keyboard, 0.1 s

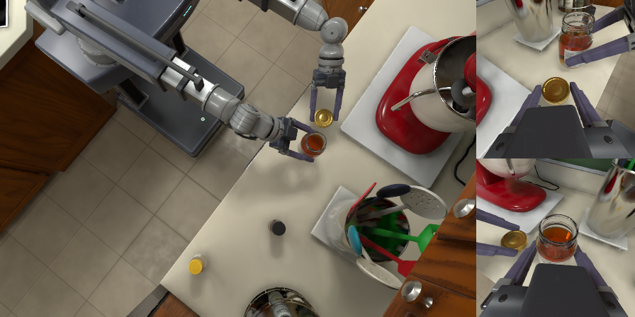R 211 869 179, 81 56 -17, -21 0 -98, 69. L 256 887 271, 3 63 -77, -100 0 -4, 58. Camera 1887, 0 99 16, 100 0 0

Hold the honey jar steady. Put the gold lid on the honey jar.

R> x10 L> f2 x10
